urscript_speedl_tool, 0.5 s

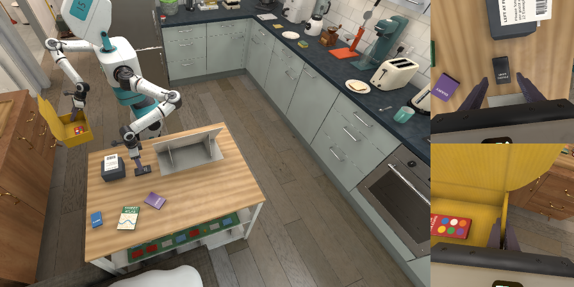R -984 1048 1101, -53 79 -31, -52 -1 86, 9. L -430 1059 740, 0 100 0, -35 0 94, 76. Base. Camera 1913, 2 76 65, 100 -2 0

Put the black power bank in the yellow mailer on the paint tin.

speedl(in_tool([0.000, 0.000, 0.000, 0.00, 0.00, 0.00]), a=5) # right
rq_move(255) # right
speedl(in_tool([0.001, -0.003, 0.134, 0.00, 0.00, 0.00]), a=5) # left
rq_move(75) # left
set_base([0.000, 0.000, 0.000])
